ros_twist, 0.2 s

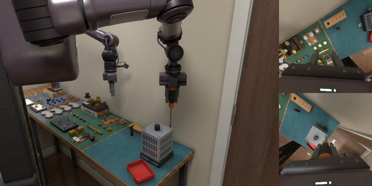R 514 11 301, 0 0 -100, 92 -39 0, 29. L 317 341 246, 0 0 -100, -9 -100 0, 44. Base. Camera 116 -721 647, 30 88 -36, 94 -33 -1

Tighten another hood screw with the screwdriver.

right_twist: {linear: {x: -0.007, y: 0.000, z: -0.002}, angular: {x: 0.00, y: 0.00, z: 2.05}}
right_gripper: {position: 0.000}
left_twist: {linear: {x: 0.000, y: 0.000, z: 0.000}, angular: {x: 0.00, y: 0.00, z: 0.00}}
left_gripper: {position: 0.044}
cmd_vel: {linear: {x: 0.000, y: 0.000}, angular: {z: 0.00}}
